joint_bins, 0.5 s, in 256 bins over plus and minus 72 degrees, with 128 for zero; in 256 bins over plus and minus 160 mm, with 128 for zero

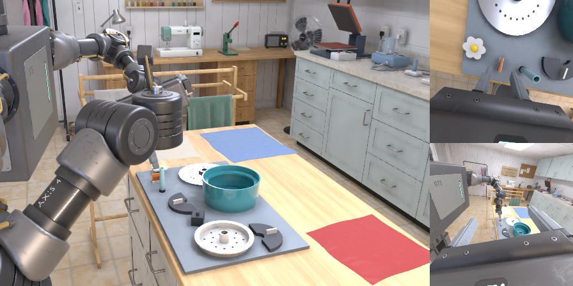R joints 35 64 -4 129 -42 45 -111, 378 -221 500, -4 100 -7, 93 6 36, 110. L joints 84 64 -113 129 -65 -32 -17, 389 392 91, 22 5 -97, 23 -97 0, 39. Torso joints 863. Base. Camera 372 -1037 713, 15 92 -36, 99 -15 2

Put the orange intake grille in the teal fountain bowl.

128 128 128 128 128 128 128 255 118 126 128 117 141 125 114 45 128 128 128 128
